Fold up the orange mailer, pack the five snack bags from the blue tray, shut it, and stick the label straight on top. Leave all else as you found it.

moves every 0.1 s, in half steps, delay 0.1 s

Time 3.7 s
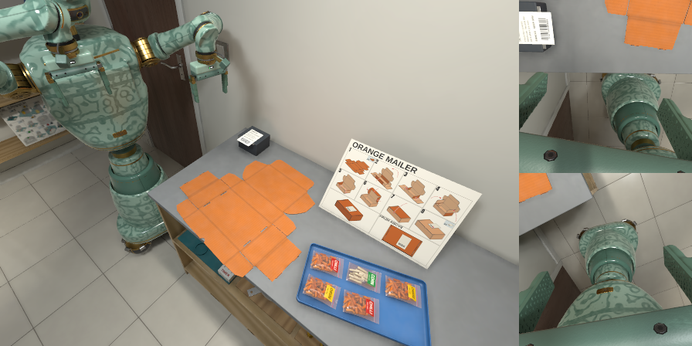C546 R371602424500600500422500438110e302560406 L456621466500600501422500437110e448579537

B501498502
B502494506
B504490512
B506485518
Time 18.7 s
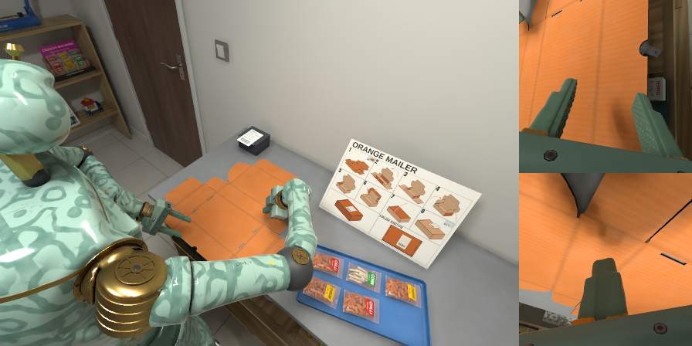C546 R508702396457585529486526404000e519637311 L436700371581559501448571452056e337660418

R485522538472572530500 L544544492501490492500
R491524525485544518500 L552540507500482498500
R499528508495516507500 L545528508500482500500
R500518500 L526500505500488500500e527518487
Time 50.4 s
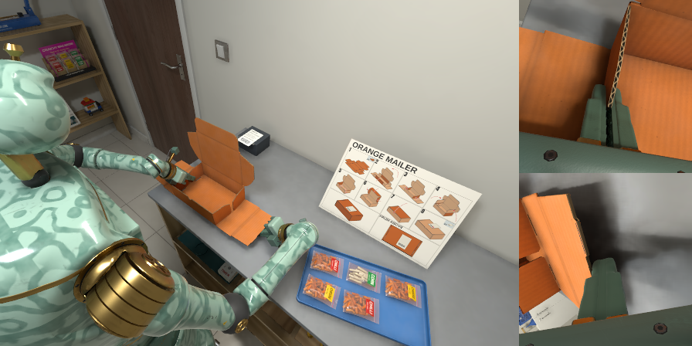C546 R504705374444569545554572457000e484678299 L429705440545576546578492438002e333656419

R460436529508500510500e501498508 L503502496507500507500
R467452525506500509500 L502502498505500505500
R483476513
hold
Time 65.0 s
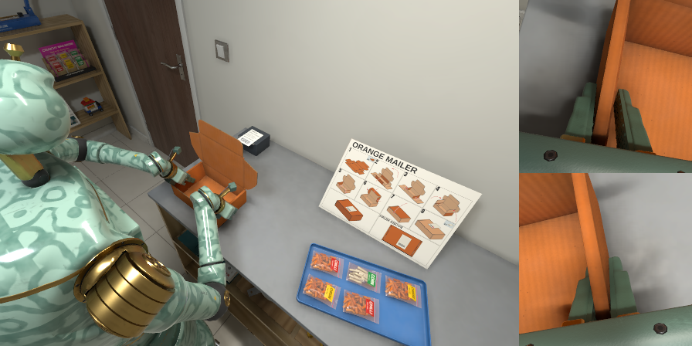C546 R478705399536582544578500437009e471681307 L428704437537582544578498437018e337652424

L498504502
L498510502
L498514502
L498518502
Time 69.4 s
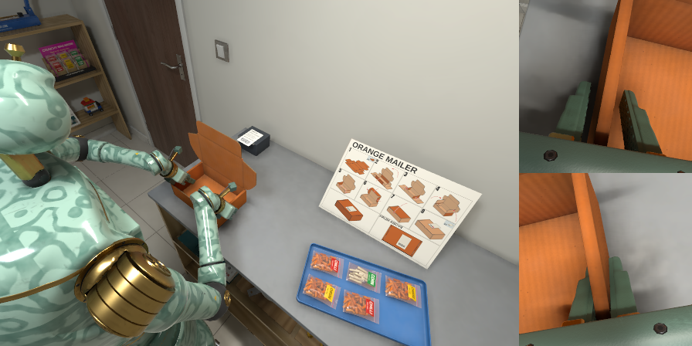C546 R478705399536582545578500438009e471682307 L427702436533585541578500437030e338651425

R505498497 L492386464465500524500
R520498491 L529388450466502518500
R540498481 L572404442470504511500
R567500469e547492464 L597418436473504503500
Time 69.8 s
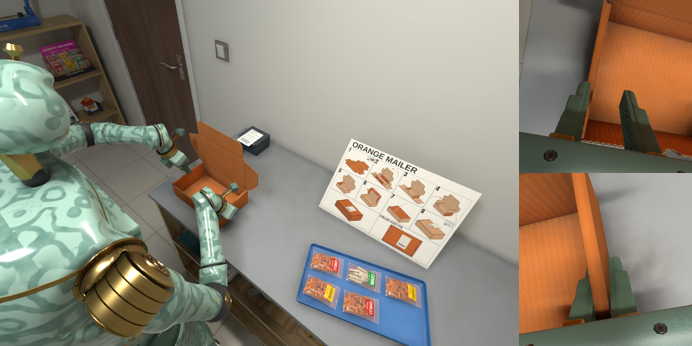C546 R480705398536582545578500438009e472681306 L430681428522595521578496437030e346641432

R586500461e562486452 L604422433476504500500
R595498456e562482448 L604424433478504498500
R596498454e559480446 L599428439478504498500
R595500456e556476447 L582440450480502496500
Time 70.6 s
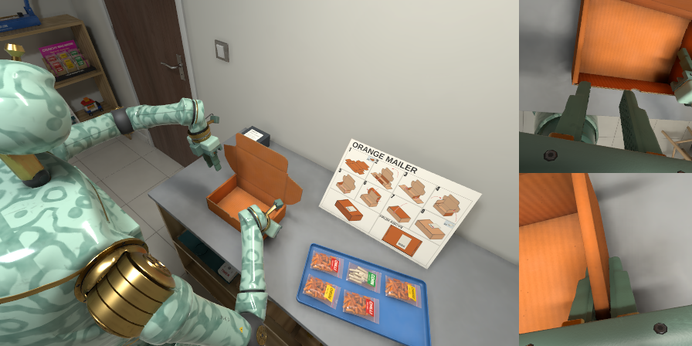C546 R519705380536582545578500438009e495673286 L462657409522597495575480437030e385626432

R591498458
R575498465
R555498476
R529498487
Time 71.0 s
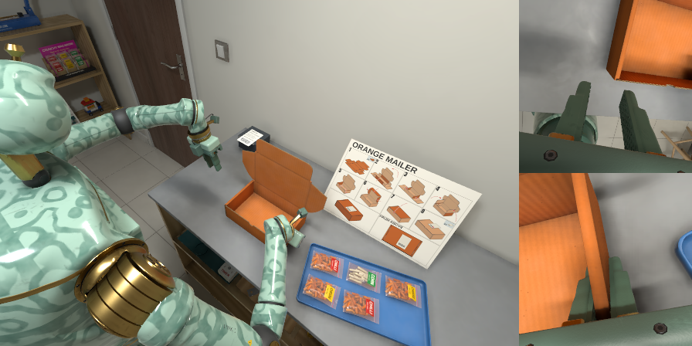C546 R536705372536582545578500438009e502667277 L463657408523597495575480437030e385626432

R509498496
hold
R498500498502500500500
hold
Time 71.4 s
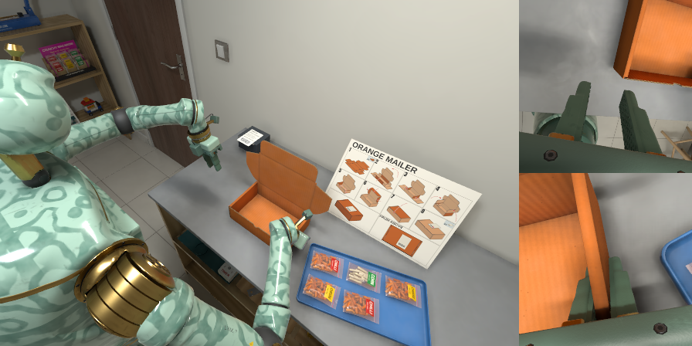C546 R539705371536582545578500438009e503665276 L462657408523597495575480437030e385626432

hold
R498498500500500500521
hold
R500500500
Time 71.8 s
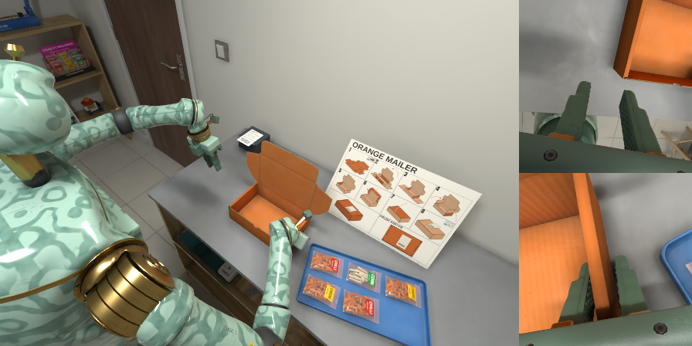C546 R538705371536582545578500438030e503665276 L462657408523597495575480437030e385626432

hold
R498496500
R495480493493500505500
R492456486486500512500
R487428479478500518500
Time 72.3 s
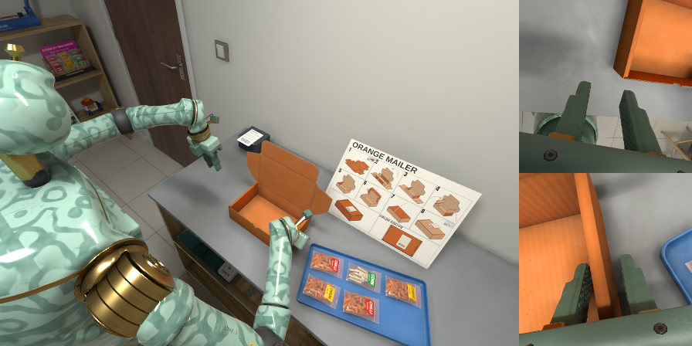C546 R538704371535583543578500438030e504665276 L462657408523597495575480437030e385626432

R482408476471500523500
R471400482467500525500
R456402496469500525500
R441408510471502525500
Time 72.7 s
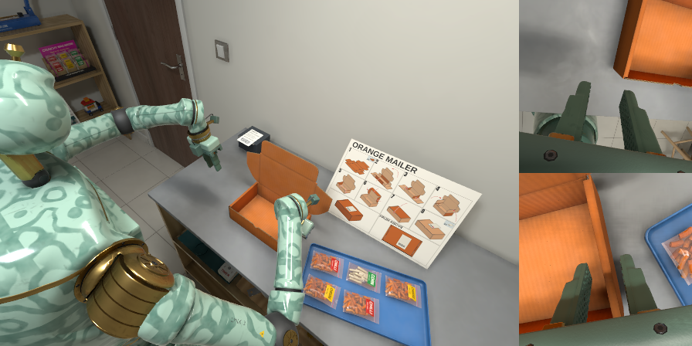C546 R534686367522594527578500437030e512656283 L462657408523597495575480437030e385626432

R436416519472504521500
R444432518477504516500
R459450513483504513500
R477472506
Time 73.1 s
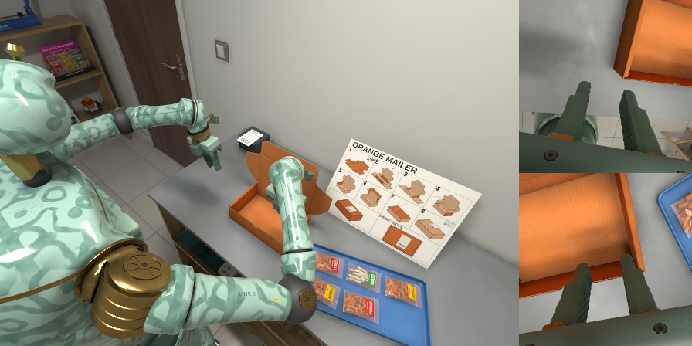C546 R522670370508599509576500435030e521640297 L462657409523597495575480437030e385626432

hold
hold
hold
B500498500
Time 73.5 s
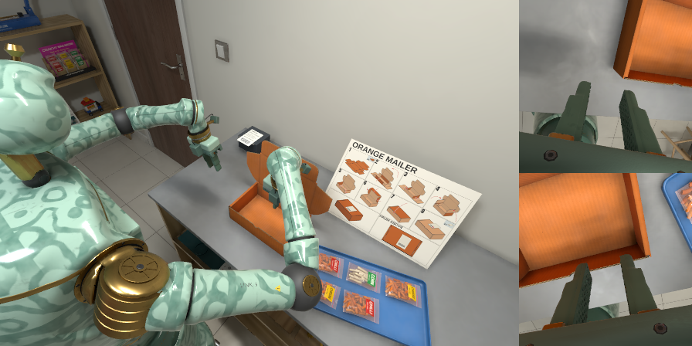C546 R520666371505600506575500434030e522636300 L462657408523597495575480437030e385626432

B500491501
B499480503
L503498496500500500500 B499470504
B499462504
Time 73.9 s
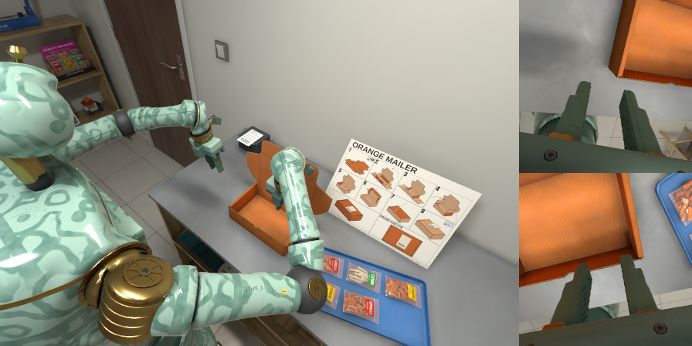C546 R523666368505600505576500435030e525636298 L466657406523597495575479438030e387626429

B499455505
B499450507
B499448507
B498448506
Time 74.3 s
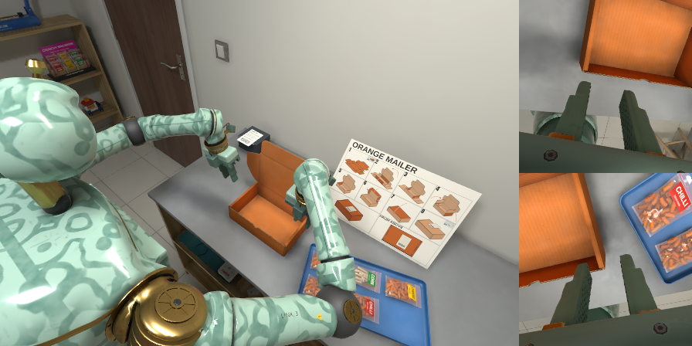C546 R538666358505600506577500436030e540636288 L479657394523597496576479439030e399626418

L500500500 B498449506
B499453506
B499460505
B499468504
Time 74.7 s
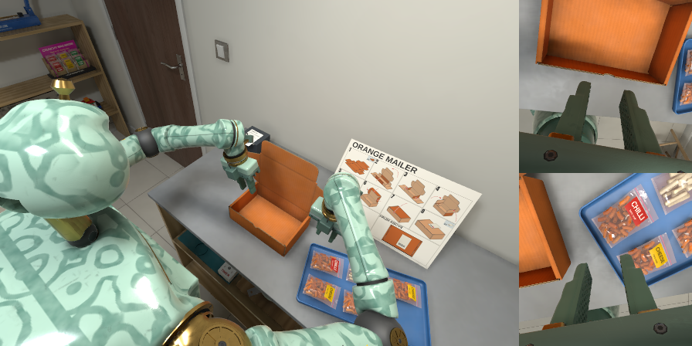C546 R553666347505600506578500437030e556636277 L494657382523597496578480440030e414626404

B499477503
B500488501
hold
hold
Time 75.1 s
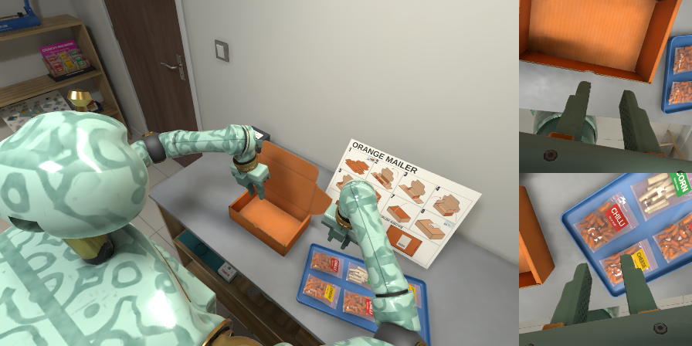C546 R559666342504600506578500438030e564636272 L500657378523597496578480441030e421626398

hold
hold
hold
hold
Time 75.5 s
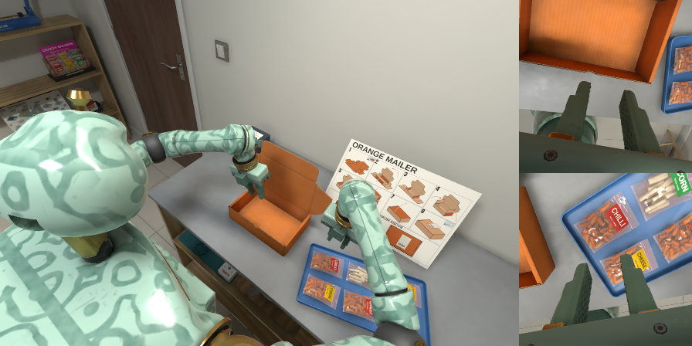C546 R559666343505600506578500438030e565636272 L500657378523597496578479441030e421626398

hold
R498506500e511480494 L500506500e494482509
R500522500e527458487 L500522498e490462521
R500538500e531460487 L500538500e489462525
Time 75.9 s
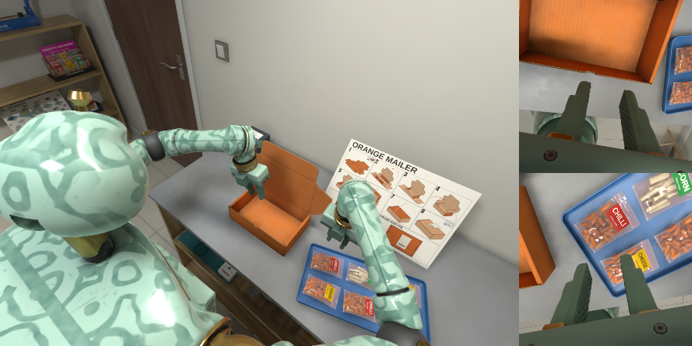C546 R558667343505600506578500438030e565634272 L500659378523597496578479441030e420625398

R500546500e526478491 L500546502e492476521
R500544498500500502500e519492495 L500542502e497484518
R500532498e517498497 L498530500e499486514
Re511490498 L498512498e499478508
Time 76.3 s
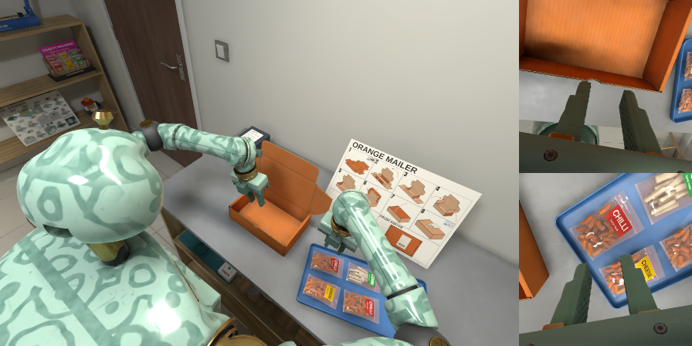C546 R559677343505600505578500438030e571629270 L500668378523597496578480441030e419619403

R498500498 Le500480502
hold
L496500497
R500500500
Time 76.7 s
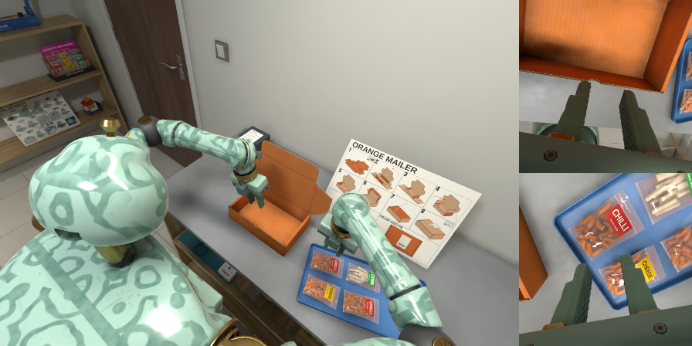C546 R558678343504600506578500438030e572628269 L500669378523597496578479441030e419616404

R500500500500502498540 L498500502
R496502501500516500540 L479500514
R489508502500536502526 L455500535
R485512505497556504500 L429500556
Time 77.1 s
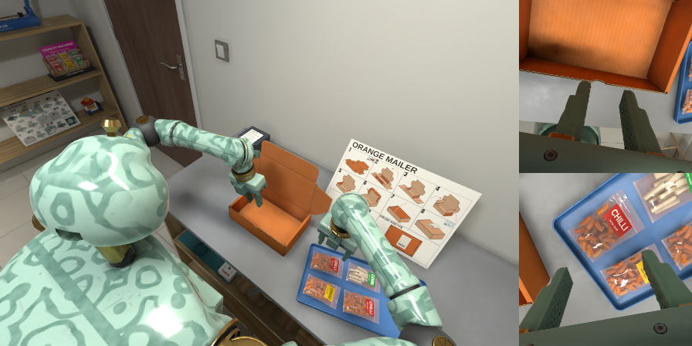C546 R558678343505600505573500432074e572628270 L497669380523597496578479441030e417616404

R482516509497570506500 L410498571
R482518509497578506500 L401498577
R484520507497580506500 L399500577
R490526508497582506500 L399500577
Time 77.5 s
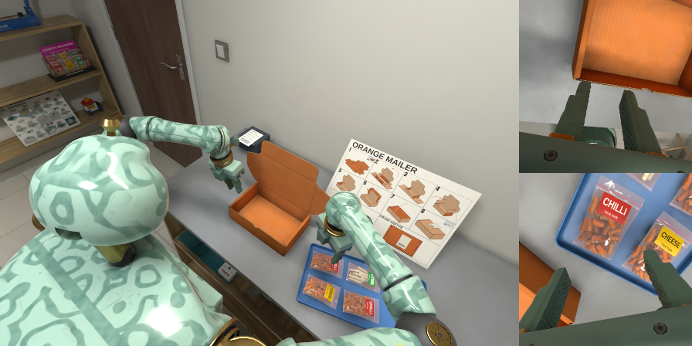C546 R555682345503600501530500404074e572626273 L478669395523597496578479441030e397618407

R498532510499580504500 L398500579
R508536510500568502500 L398500579
R515536507500550502500 L401500577
R513524504500528500500 L415500566
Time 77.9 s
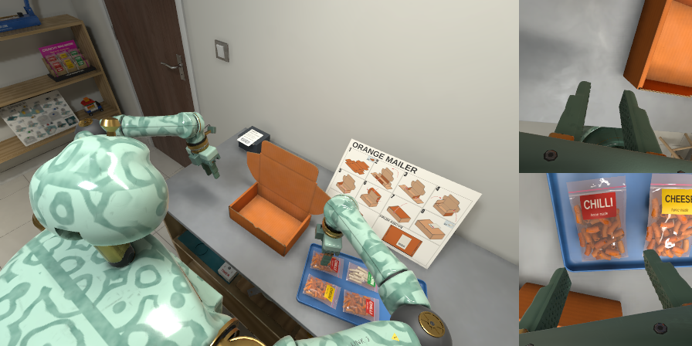C546 R555689347500600499477499403074e571627277 L457669412523597496578479441030e375620404

R506510501 L436500549
L464498528
R500500498500500500500 L486500510
L498500502
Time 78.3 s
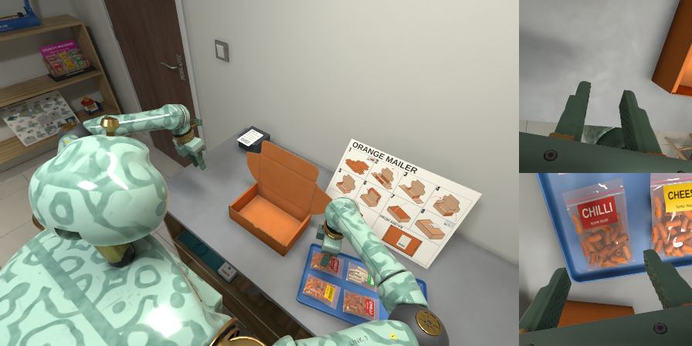C546 R556691347500600499469500405074e571628277 L446669421523597496578479441030e365620400

R500498500
R500500500
R511518496502500500500
R524544490502502500500
R525562488
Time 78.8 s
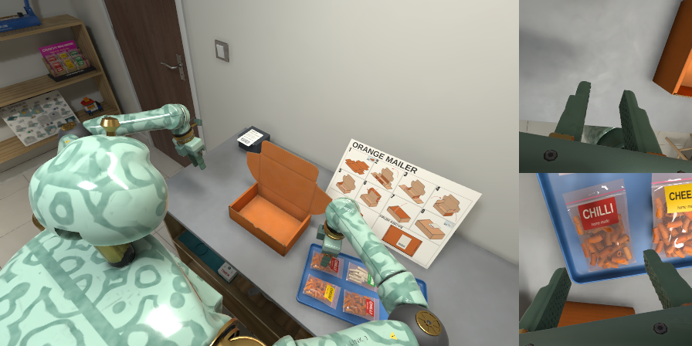C546 R557693347500600500469500405074e571629277 L445669421523597496578479441030e364620400

R516572493502502500500
R505558497
R500538498
R500516498
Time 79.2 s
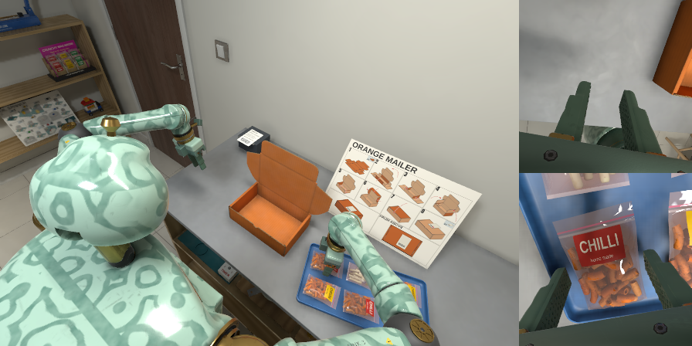C546 R561706346500600500467500405074e570636275 L446669421523597496578479441030e364620400

hold
hold
R498500500
R498500500500500500470
hold
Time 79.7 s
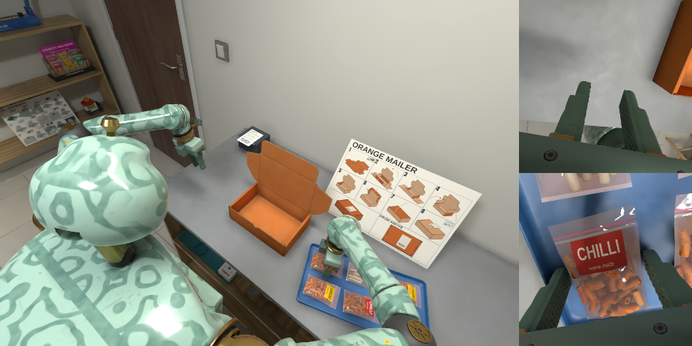C546 R561709345500600501467501405074e570637275 L446669421523597496578479441030e365620400

hold
hold
hold
hold
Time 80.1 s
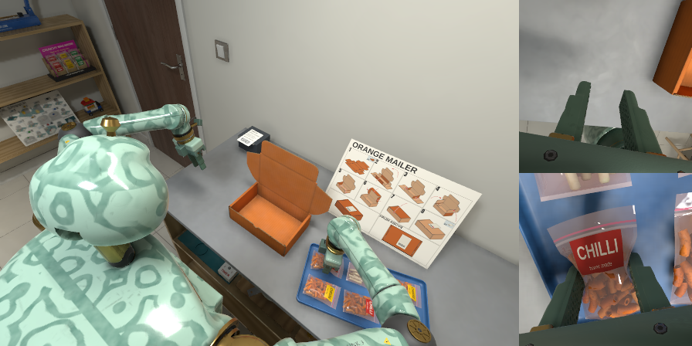C546 R561709345500600501467501405044e570637275 L446669421523597496578479441030e365620400

hold
R500492500
R500484500
R500460498
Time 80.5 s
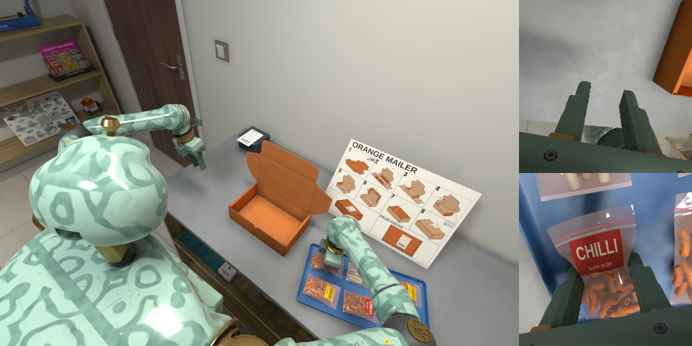C546 R561708346500600501467501405044e570637275 L446669421523597496578479441030e365620400

R500434498
R498420500
R498420500
R500444500
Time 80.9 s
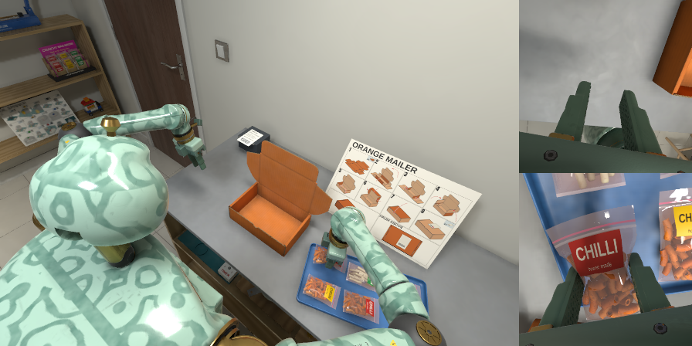C546 R561696345500600501467501405044e571631274 L446669421523597496578479441030e365620400

R500476498
hold
hold
R467488512498488500500
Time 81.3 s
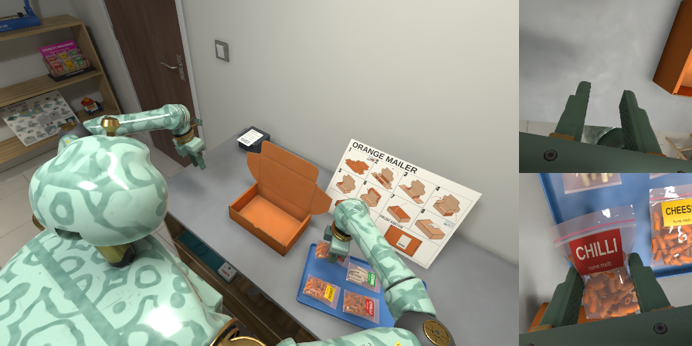C546 R561689345500600501467501405044e571627274 L446669421523597496578479441030e365620400

R430474526500476500500
R400462545502472498500
R385462562505470495500
R385474583505456493500
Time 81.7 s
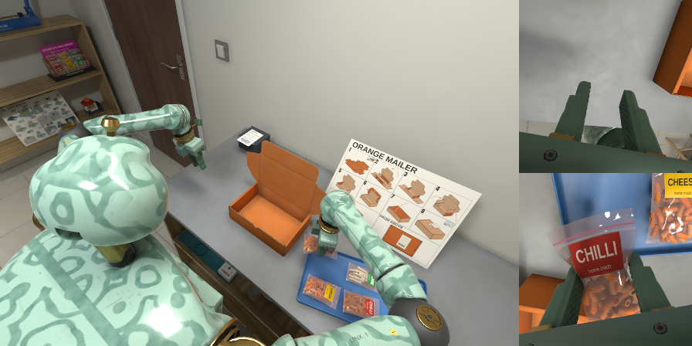C546 R549685351500600501480501402044e570625281 L446669421523597496578479441030e365620400

R392488600505440493500
R399496610503422492500
R400502612501408492500e410530614
R400508612501404492500
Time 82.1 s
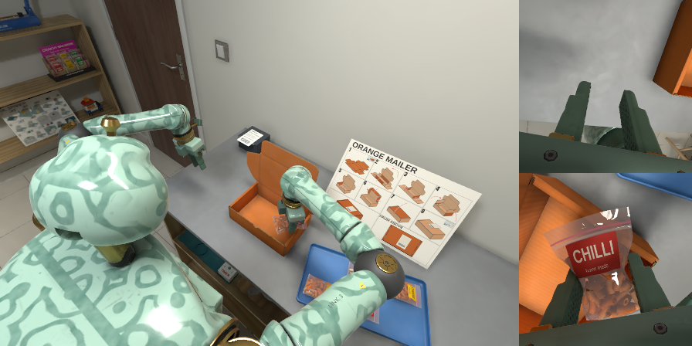C546 R526681371505600505522504403044e558624305 L446669421523597496578479441030e365620400

R405518611501410492500
R419548599503436494500
R438580582502464498500
R466600551502484498500
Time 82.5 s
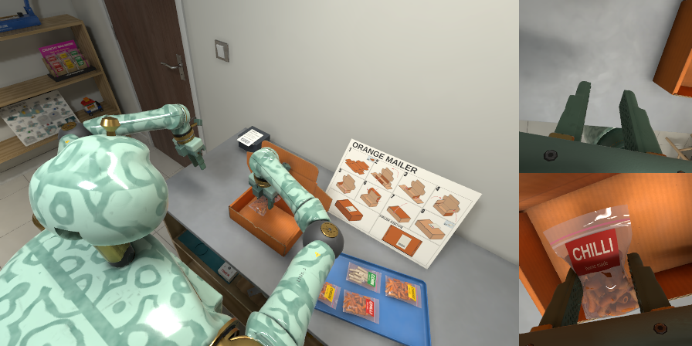C546 R506686394506600507574500433044e535632325 L446669421523597496578479441030e365620400

R487600524
R501574506
R504544501
R504520499
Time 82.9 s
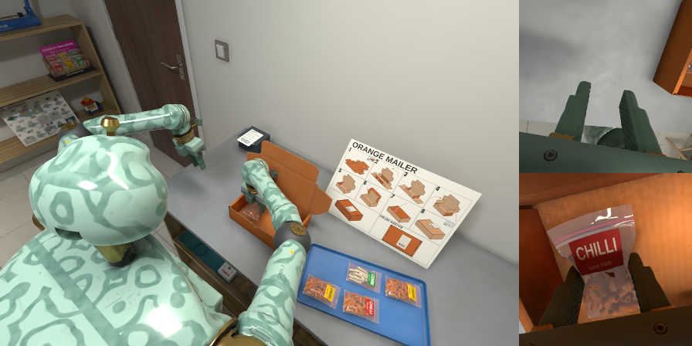C546 R502705401506600507579500438044e522642329 L446669421523597496578479441030e365620400

hold
R500502498502500500500
hold
hold
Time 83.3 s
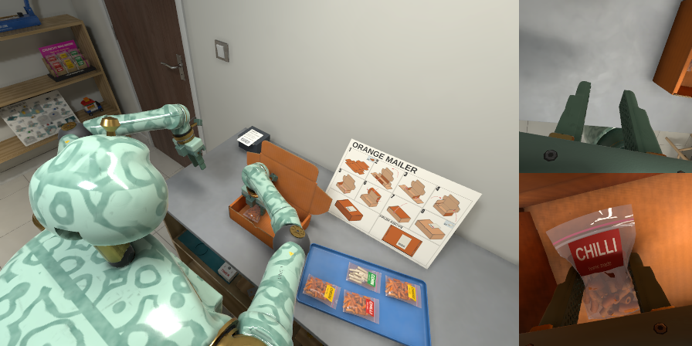C546 R502708401506599508579500438044e522643328 L446669421523597496578479441030e365620400

R502498500
hold
R500498500500500500522
hold
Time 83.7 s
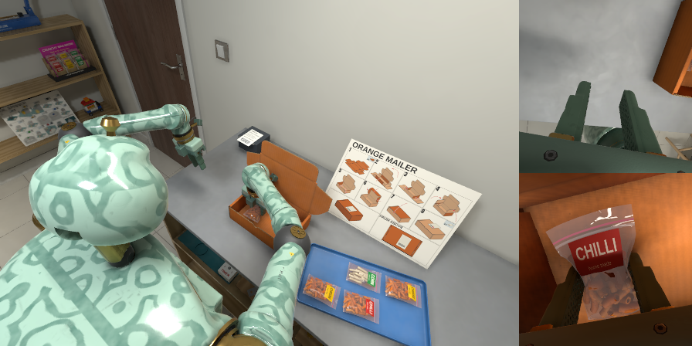C546 R502708401506599508579500438044e522644328 L446669421523597496578479441030e365620400

hold
hold
R500488498
R500470498
